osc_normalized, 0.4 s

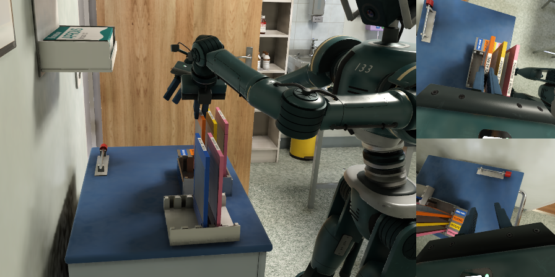R 557 -311 1133, 56 32 -76, 49 -87 -1, 40. L 501 -74 1152, -1 -47 -88, -100 1 0, 8. Base. Camera 676 1072 1510, -16 -92 -35, -99 16 3

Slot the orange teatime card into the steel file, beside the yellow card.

[0.000, 0.000, 0.000, 0.000, 0.000, 0.000, 0.28, 0.000, -0.001, -0.060, 0.000, 0.000, 0.000, 0.90, 0.000, 0.000, 0.000]
